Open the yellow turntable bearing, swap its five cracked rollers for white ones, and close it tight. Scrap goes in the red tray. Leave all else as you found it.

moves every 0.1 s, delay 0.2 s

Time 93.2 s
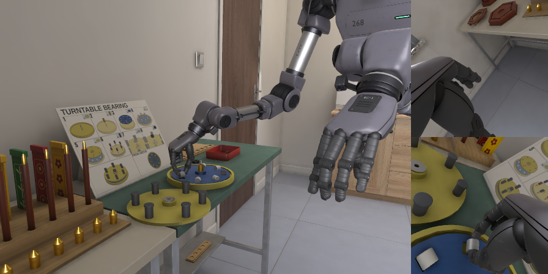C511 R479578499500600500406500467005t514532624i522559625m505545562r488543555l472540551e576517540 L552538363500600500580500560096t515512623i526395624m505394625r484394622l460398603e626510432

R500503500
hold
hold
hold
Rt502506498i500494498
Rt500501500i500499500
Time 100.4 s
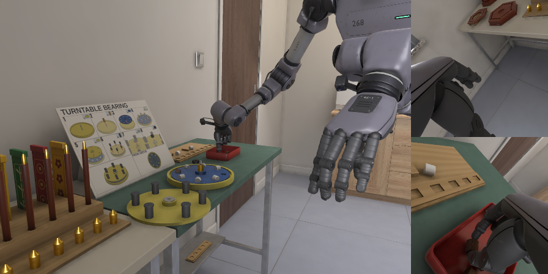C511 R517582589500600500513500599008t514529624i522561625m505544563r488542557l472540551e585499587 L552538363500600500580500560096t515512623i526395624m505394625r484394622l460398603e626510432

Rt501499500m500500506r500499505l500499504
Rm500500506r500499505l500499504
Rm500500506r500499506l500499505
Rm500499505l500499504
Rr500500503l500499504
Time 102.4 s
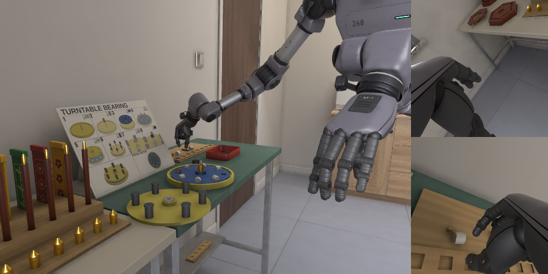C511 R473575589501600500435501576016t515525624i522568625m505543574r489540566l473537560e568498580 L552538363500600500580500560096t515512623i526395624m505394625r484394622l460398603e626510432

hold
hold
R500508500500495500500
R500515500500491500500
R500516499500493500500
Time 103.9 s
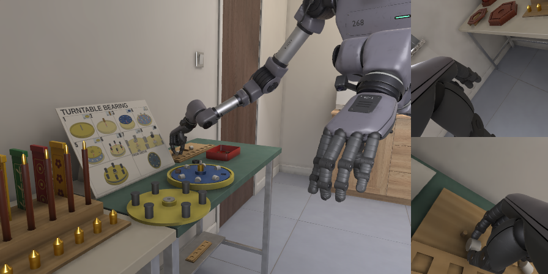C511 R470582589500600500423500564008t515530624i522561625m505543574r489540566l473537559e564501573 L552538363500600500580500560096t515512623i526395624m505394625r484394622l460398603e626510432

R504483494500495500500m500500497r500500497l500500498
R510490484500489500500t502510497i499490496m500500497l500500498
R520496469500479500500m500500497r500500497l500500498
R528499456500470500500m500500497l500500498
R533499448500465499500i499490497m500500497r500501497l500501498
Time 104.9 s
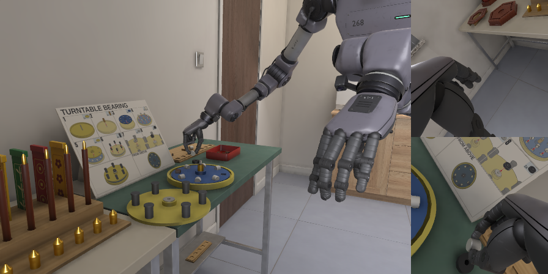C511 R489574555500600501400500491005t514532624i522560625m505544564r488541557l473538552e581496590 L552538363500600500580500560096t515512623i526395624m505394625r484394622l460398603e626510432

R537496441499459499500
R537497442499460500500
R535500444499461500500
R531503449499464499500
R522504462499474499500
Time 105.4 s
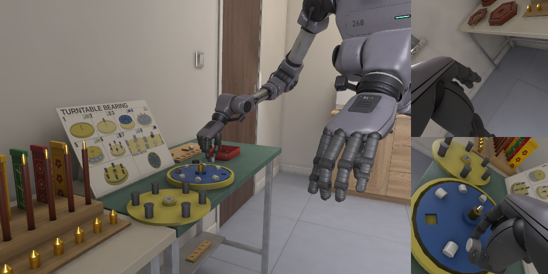C511 R507573524499600501432500427005t514532624i522560625m505545563r488543556l472539551e588500586 L552538363500600500580500560096t515512623i526395624m505394625r484394622l460398603e626510432

R514504476499483499500
R507503488
hold
R500500500500499500500
hold
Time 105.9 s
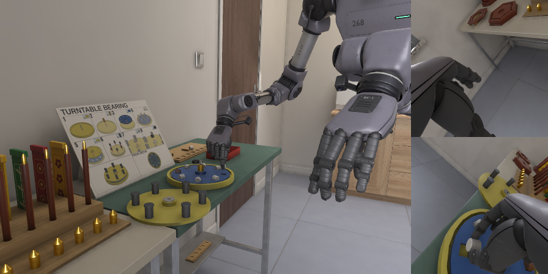C511 R515574509500600500460500408005t514532624i522560625m505545563r488543556l472539551e589508576 L552538363500600500580500560096t515512623i526395624m505394625r484394622l460398603e626510432

R500500500500500500500
hold
R500502500500501500500
R501505500500502500500
R501506501500503500500
R501506500
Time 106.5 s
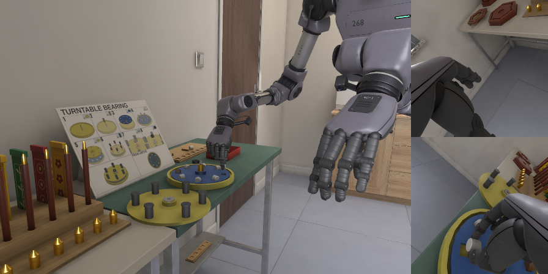C511 R515575509500600500460500408005t514532624i522560625m505545563r488543556l472539551e589508575 L552538363500600500580500560096t515512623i526395624m505394625r484394622l460398603e626510432

R500506500t503510498i499489496l500501500
R500506500
R500505500
R500505500
R500505500
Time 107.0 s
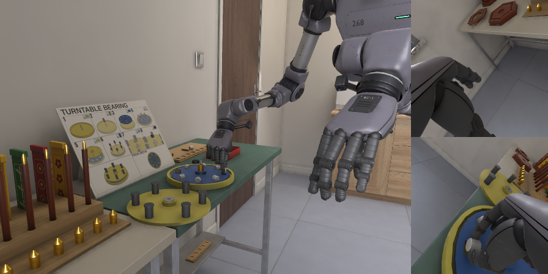C511 R516578509500600500458500409006t515532624i522560625m505545563r488543556l472540551e591510574 L552538363500600500580500560096t515512623i526395624m505394625r484394622l460398603e626510432

R500503500
R500501500
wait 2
Rt501506498i499494498
R500500500500499500500t500501500i500499500
Rt500499500i500501500
hold
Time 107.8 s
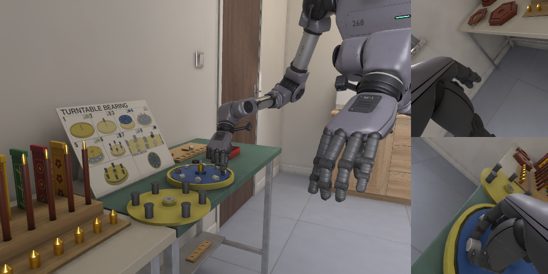C511 R516580509500600500458500409006t515531624i522560625m505545563r488543556l472540551e591510573 L552538363500600500580500560096t515512623i526395624m505394625r484394622l460398603e626510432

Rt500499500i500501500
R500499500500499500500i500501500
Rt500496500i500504500
Rt500499500i500501500m500499504r500498504l500499503
R500499500500501500500t500496500i500504500m500498507r500497506l500499504
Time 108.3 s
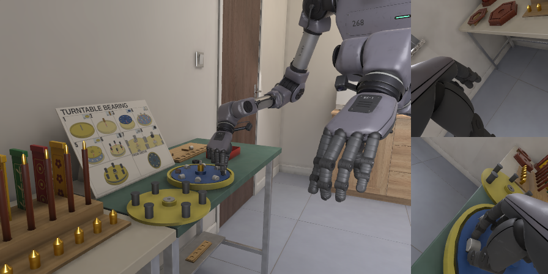C511 R516580509500600500459500409009t514530624i522562626m505545563r488543556l472540551e590510573 L552538363500600500580500560096t515512623i526395624m505394625r484394622l460398603e626510432

R500495500500502500500i500504500m500498507r500497507l500499504
R498487500500504500500m500500506r500499505l500499504
R494479501500507500500t501499500m500501504r500500504l500499504
R483474502500518500500m500501503l500499503
R472475503500530499500r500500502l500499502
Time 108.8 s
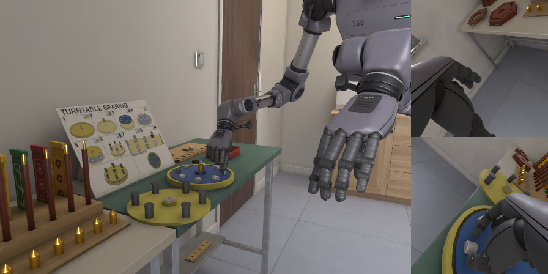C511 R516578509500600500458500409014t514525624i522567625m505542570r489540562l473539555e591510574 L552538363500600500580500560096t515512623i526395624m505394625r484394622l460398603e626510432

R462481502500542500500
R454487503500550500500
R452494503500553500500
R450499504501554501500
R453505503501552501500
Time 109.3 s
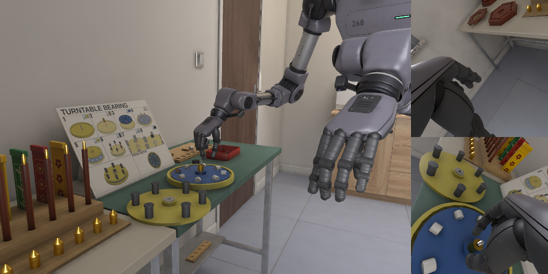C511 R500566512501600500414501448016t515525624i522568626m505543574r489540566l473538559e588512568 L552538363500600500580500560096t515512623i526395624m505394625r484394622l460398603e626510432

R459510502501546501500
R470516502501534501500
R481520501501522501500
R492515500501511500500
R498507500
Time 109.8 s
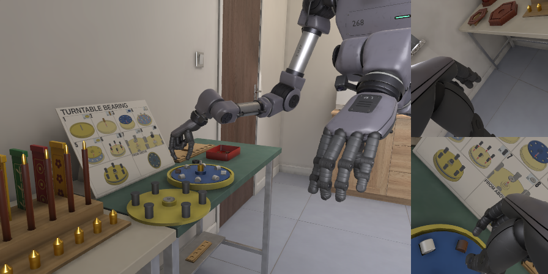C511 R478569514500600499405501530016t515525624i522568626m505543574r489540566l473538559e576517542 L552538363500600500580500560096t515512623i526395624m505394625r484394622l460398603e626510432

hold
hold
R500508500
R500515499
R500516500501501500500
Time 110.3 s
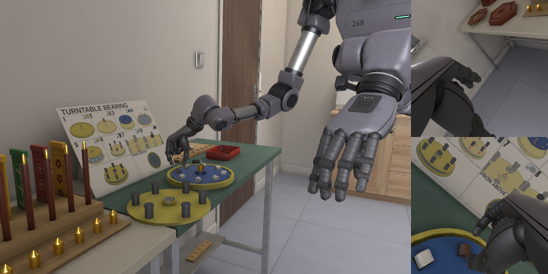C511 R476573515500600500408500539016t515525624i522568626m505543574r489540566l473538559e573517538 L552538363500600500580500560096t515512623i526395624m505394625r484394622l460398603e626510432

R500511500t500502500i500498500
R500507500t500505500i500495500
hold
R500502500t500505500i500495500
Rt500504500i500495500
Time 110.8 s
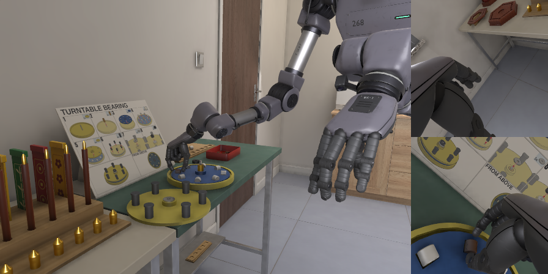C511 R476580515500600500408500540013t515527624i522566626m505543574r489540566l473538559e573517536 L552538363500600500580500560096t515512623i526395624m505394625r484394622l460398603e626510432

Rt500504500i500495500
Rt500502499i500498499
R500498500t501506498i500494498m500500498r500500498l500500499
R500490500t501511496i499490496m500500497r500500497l500500497
R500482501m500500497r500500497
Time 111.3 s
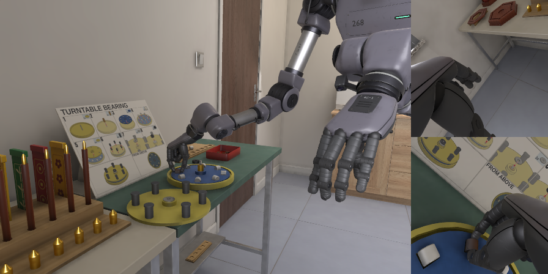C511 R475580514500600500408500540006t515531625i522561626m505543574r489540566l473538559e573517535 L552538363500600500580500560096t515512623i526395624m505394625r484394622l460398603e626510432

R502483506499502500500t501510497i499489496m500500497r500500497l500500497
R506489513499505500500m500500497r500500497l500500498
R514495526500511500500m500500497r500500497l500500498
R519497538501517500500m500500497r500500497l500500498
R524499549500522500500
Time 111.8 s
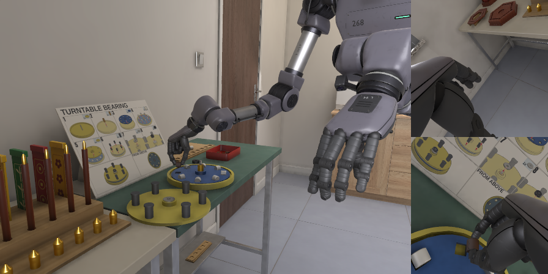C511 R477574517500600499410500543004t514533624i522560625m505544569r489540561l473538555e574517539 L552538363500600500580500560096t515512623i526395624m505394625r484394622l460398603e626510432

R526498554500524500500m500500497r500501497l500501498
R529497558500525499500
R529496559500526499500
R528497558501526500500t503510497m500501498r500501499l500501499
R528498557501525500500
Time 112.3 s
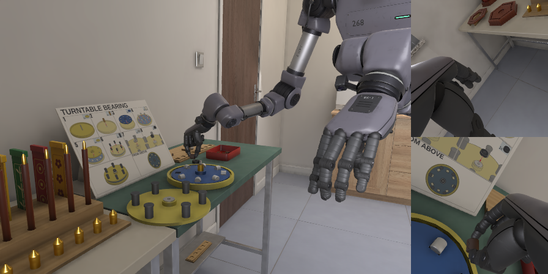C511 R490572541500600499432500573004t514533624i522560625m505544565r488541557l473538553e582515558 L552538363500600500580500560096t515512623i526395624m505394625r484394622l460398603e626510432

R528499556500525499500
R528499558500525499500r500501499l500501499
R528500559500525499500
R528501558500525499500
R526502552500523499500
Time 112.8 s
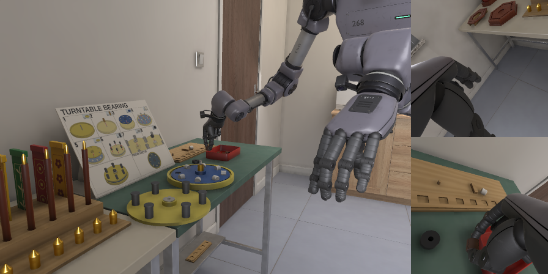C511 R506571571499600500472500596005t515533624i522560625m505545563r488542556l472540551e585503583 L552538363500600500580500560096t515512623i526395624m505394625r484394622l460398603e626510432

R522503545500521499500
R516502533500515500500
R510501521500509500500
R505501510500505499500
hold
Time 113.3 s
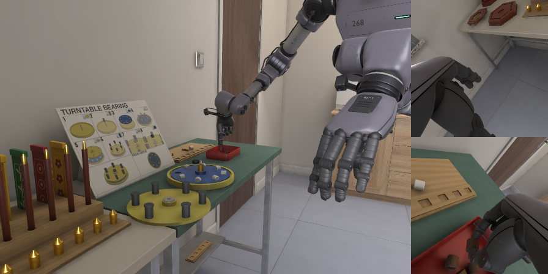C511 R520572595499600500510500599005t515533624i522560625m505545563r488543555l472540551e582483601 L552538363500600500580500560096t515512623i526395624m505394625r484394622l460398603e626510432

hold
hold
R499512499
R499522498t502507498i499492497
R501524496t501502499i500497499
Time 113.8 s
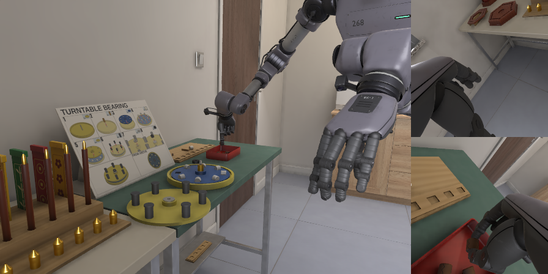C511 R521572598500600500514500599005t515533624i522560625m505545563r488543555l472540551e581480602 L552538363500600500580500560096t515512623i526395624m505394625r484394622l460398603e626510432

R500517498t500499500i500501500
R499510500501499501500
R500505501i500501500
R500502500t500499500i500501500
Rt500497500i500503500
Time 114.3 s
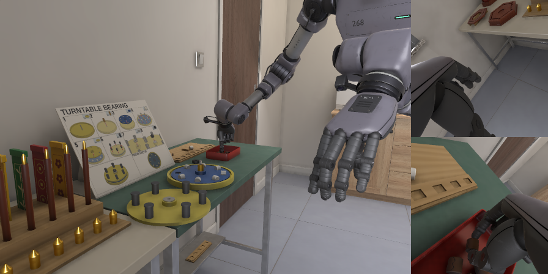C511 R521581597500600500514500599007t515531624i522561625m505545563r488543555l472540551e586493594 L552538363500600500580500560096t515512623i526395624m505394625r484394622l460398603e626510432

hold
Rm500499503r500499503l500499502
Ri500502500m500499507r500499505l501498505
Rm500498507r500499505l501498506
Rt500499500m500500506r500499506l500499505
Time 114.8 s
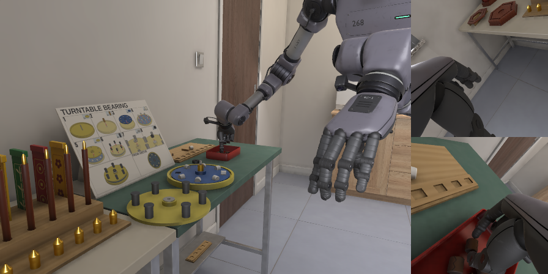C511 R521582597500600500514500599011t515528624i522564625m505545563r488543555l472540551e586493593 L552538363500600500580500560096t515512623i526395624m505394625r484394622l460398603e626510432

Rt500498500i500501500m500500505r500499505l500500504
R500494500t500497500i500502500r500499504
R500485500
R497482502
R493485504500499500500r500500501
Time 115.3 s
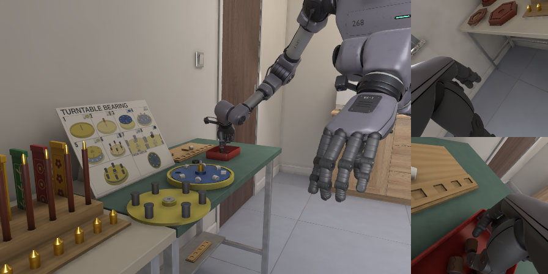C511 R521581597500600500514500599014t515526624i522567625m505543573r489541565l473538559e586493594 L552538363500600500580500560096t515512623i526395624m505394625r484394622l460398603e626510432

R482491507500496499500
R469496513500493499500t500500501
R455498519499490500500
R445497524500487501500
R444498525500487501500
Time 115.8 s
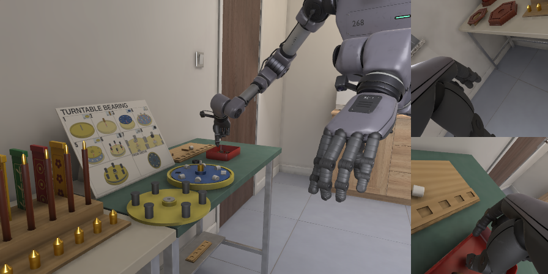C511 R514575601501600500508500600015t515525624i522568625m505543574r489540566l473538559e580486598 L552538363500600500580500560096t515512623i526395624m505394625r484394622l460398603e626510432

R449501522500488500500
R459504517500490500500
R473504511501493501500
R486503506501496501500
hold
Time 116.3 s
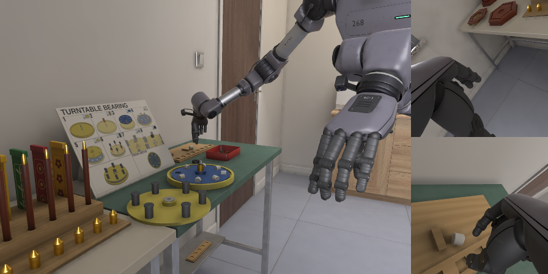C511 R488575613501600499487501599015t515525625i522568625m505543574r489540566l473538559e567492587 L552538363500600500580500560096t515512623i526395624m505394625r484394622l460398603e626510432

hold
R500502500
R500508500500496501500
R499514499500493500500
R500515499500495500500
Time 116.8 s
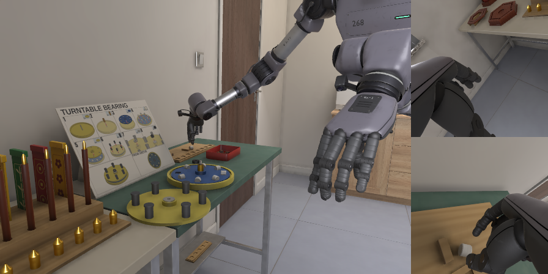C511 R485576615500600500484500599015t515525625i522568625m505543574r489540566l473538559e564494583 L552538363500600500580500560096t515512623i526395624m505394625r484394622l460398603e626510432

R500512499t501503500i500499500
R500507500t501506500i500496500
R500504501t500506500i499492500
Rt500505500i500496500
Rt500505500i500495500
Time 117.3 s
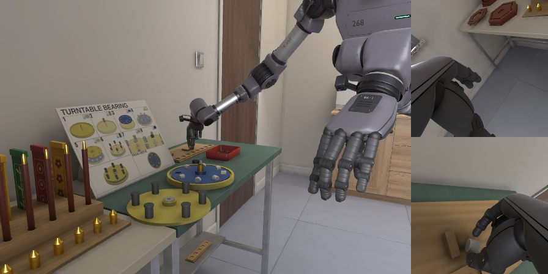C511 R484582615500600500477500597012t515528625i522566625m505543574r489540566l473538559e564497579 L552538363500600500580500560096t515512623i526395624m505394625r484394622l460398603e626510432

Rt501503499i500497499
Rt501507498i500493498m500500498r500500498l500500499
R500498500t501511496i499489496m500500497r500500497l500500497
R500490500m500500497r500500497
R500481499500499500500t502512497i499488496m500500497r500500497l500500498
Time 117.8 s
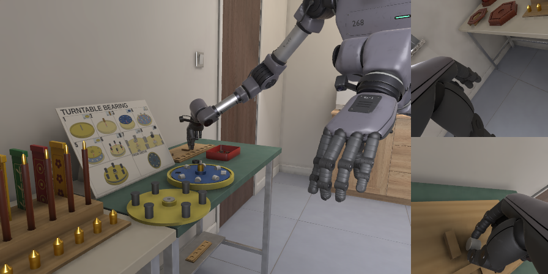C511 R484582615500600500478500597006t515531625i522562626m505543573r489540566l473538559e563497578 L552538363500600500580500560096t515512623i526395624m505394625r484394622l460398603e626510432

R500483493500495500500m500500497r500500497l500500498
R499489484500488500500m500500497r500500497l500500498
R499496467500477500500m500500497r500500497l500500498
R498499453500467500500
R498500441500459499500m500500497r500501497l500501498
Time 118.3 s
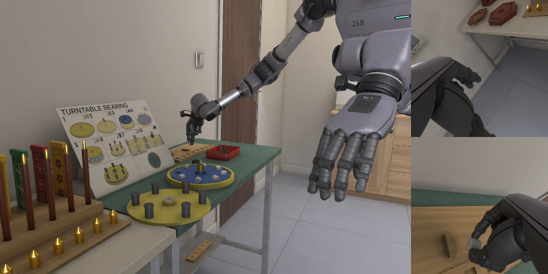C511 R484576612500600500469500595004t514533624i522561625m505543568r489540560l473538555e567493586 L552538363500600500580500560096t515512623i526395624m505394625r484394622l460398603e626510432

R497500435500454499500
R496498432499452500500
R496497433499452500500m500501498r500501499l500501498
R496497434499452500500
R496497432499451500500
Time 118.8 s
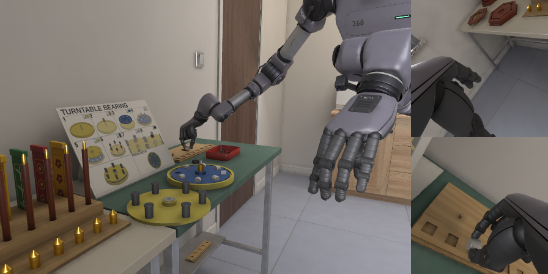C511 R481575581500600501413500550004t514533624i522561625m505543565r488541557l473539553e576494589 L552538363500600500580500560096t515512623i526395624m505394625r484394622l460398603e626510432

R496498435499453500500
R495498435499454500500
R495499436499455500500
R496500435499454500500
R496500437499456500500
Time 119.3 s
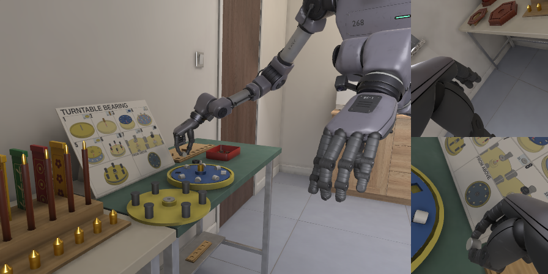C511 R478574551500600501403501475005t514533624i522561625m505544563r488542556l472540551e573499582 L552538363500600500580500560096t515512623i526395624m505394625r484394622l460398603e626510432

R496500442499459499500
R497500455499468499500
R498501469499478500500
R500502485500489500500
hold
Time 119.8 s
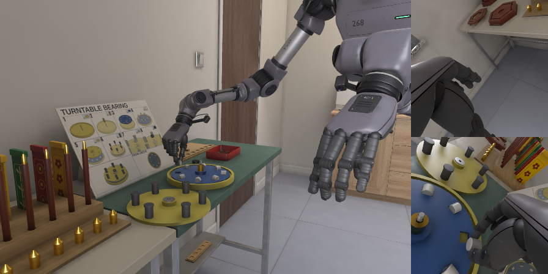C511 R475574518500600501452500412005t514533624i522561625m505544563r488542556l472540551e560504562 L552538363500600500580500561096t515512623i526395624m505394625r484394622l460398603e626510432

Rt504511496m500501500r500501500l500501500
hold
R500501500
R500502500
R501504500500502500500
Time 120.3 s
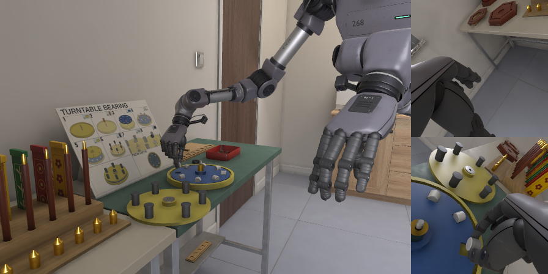C511 R475574514500600501460500408005t515533624i522561625m505545563r488543556l472540551e557505558 L552538363500600500580500560096t515512623i526395624m505394625r484394622l460398603e626510432

R501505500
R502506500500502500500
R500506500
R500506500
R500505500
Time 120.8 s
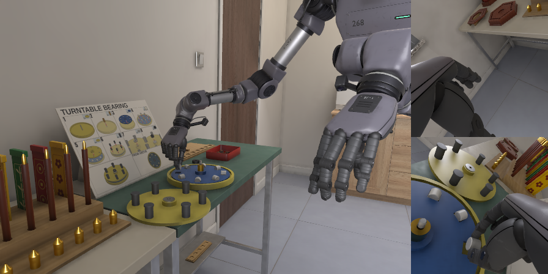C511 R475576514500600501459500409006t516533624i522561625m505545563r488543556l472541551e558505557 L552538363500600500580500560096t515512623i526395624m505394625r484394622l460398603e626510432

R500505500
R500506500
R500504500t501511497
hold
R500500500
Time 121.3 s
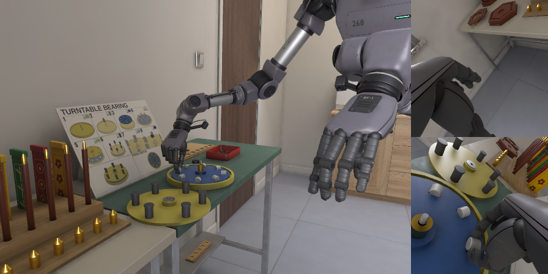C511 R475580514500600501458500409005t516533624i522561625m505545563r488543556l472541551e558506555 L552538363500600500580500560096t515512623i526395624m505394625r484394622l460398603e626510432

hold
Rt502510497i499490496
Rt501505499i499495499
Rt500499500i500501500
R500500500500499500500
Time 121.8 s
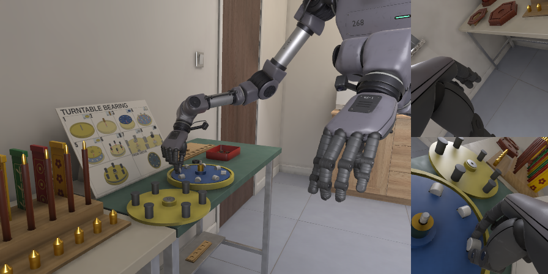C511 R475580514500600501458500409005t515532624i522561625m505545563r488543556l472541551e558506555 L552538363500600500580500560096t515512623i526395624m505394625r484394622l460398603e626510432

Ri500501500
Rt500499500
R500499500500499500500t500498500i500502500
Rt500495500i500505500m500499502r500499501l500499501
Rt501500500i500501500m500499505r500499505l500499504
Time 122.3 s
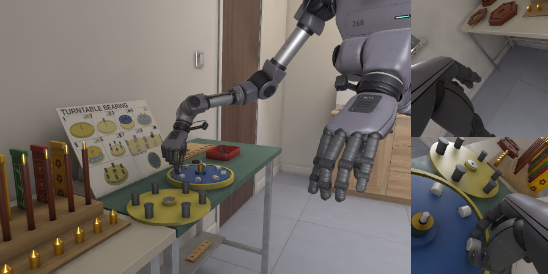C511 R475580514500600501459500409008t514530624i522563626m505545563r488543556l472541551e557506555 L552538363500600500580500560096t515512623i526395624m505394625r484394622l460398603e626510432

R500499500t501497500i500502500m500498507r500497507l500499504
R500498500500501500500t501499500m500499507r500498507l500499505
R500495500500502500500t500495500i500504500m500500506l500499504
R500491500t500493500i501507500r500500503l500499503
R500487500l500499502
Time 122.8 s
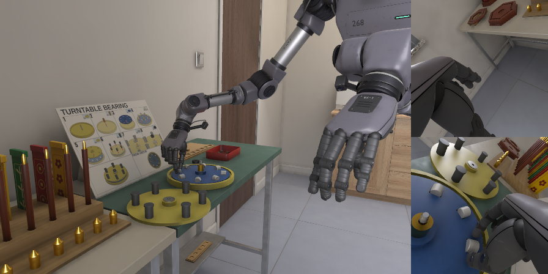C511 R475579514500600501459500409013t515527624i522566626m505543570r489540563l473539556e557506555 L552538363500600500580500560096t515512623i526395624m505394625r484394622l460398603e626510432

R500483500t500496500m500500501
R500486500
hold
hold
hold
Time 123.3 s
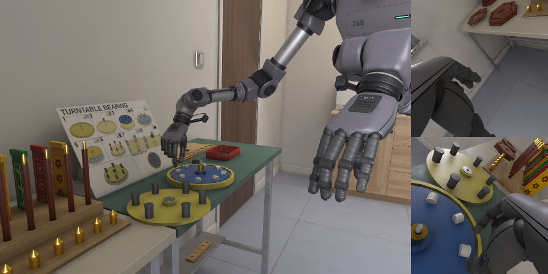C511 R475573514499600501458500409023t515520624i523573626m505543574r489540566l473538559e558505559 L552538363500600500580500560096t515512623i526395624m505394625r484394622l460398603e626510432

hold
Ri500501500
Rt500495501i501507501m500500506r500499502l500500501
Rt500485502i502517502m500506526r500499518l501498509
Rt500475500i502526500m500531545r500515543l500504532
Rt500475498i502523498m500555541r497547552l494532547
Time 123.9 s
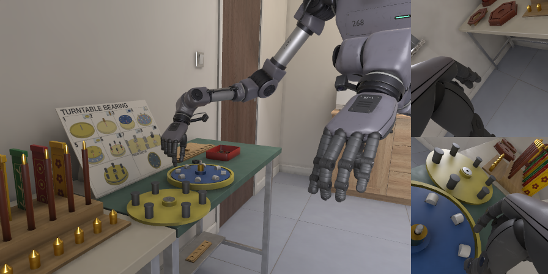C511 R475573514500600501458500409029t515516625i523578626m505543579r489539568l473538560e558505560 L552538363500600500580500560096t515512623i526395624m505394625r484394622l460398603e626510432

Rt500483497i501514497m500550522r495559534l488559534
Rm500532504r496545511l489552512
Rm500514499l494529496
Rr499512498l497512495
R500498500t500502501i500498501m500496500r500500499l502490503
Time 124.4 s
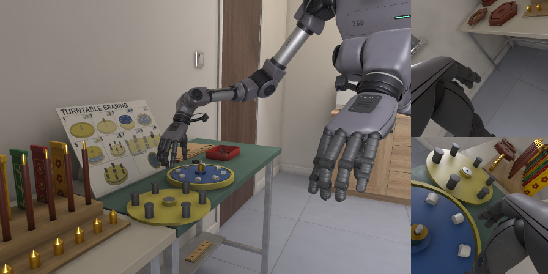C511 R475573514500600501458500409096t515488623i526605625m505602625r485598623l462593608e558505560 L552538363500600500580500560096t515512623i526395624m505394625r484394622l460398603e626510432

R500490499t500506501i499495501m500491500r501494499l503488503
R500485494499501499500t500509501i499491501m500488500r501489500l502490502
R501489483499502499500t500511501i499491500m500489500r501490500
R501495468500503500500t500511501i499493499m500489501r501490500
R502498452500504500500i499493499m500489500r501490500l500499499
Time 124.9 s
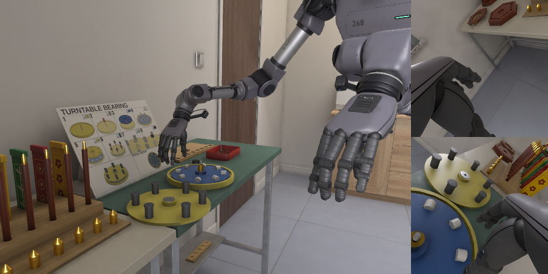C511 R475568512500600500457500410086t515494624i525597627m505594625r485594622l464583610e558504561 L552538363500600500580500560096t515512623i526395624m505394625r484394622l460398603e626510432

R502498442500505500500t500504499i499492500m500495500r500495500
R502500437500506500500t500506499i499491500m500496500r500496500
R502502436500506500500t500508500i500496500
R502505437500506500500t500503500i500496500r500498500
R502507439500506501500t500504500
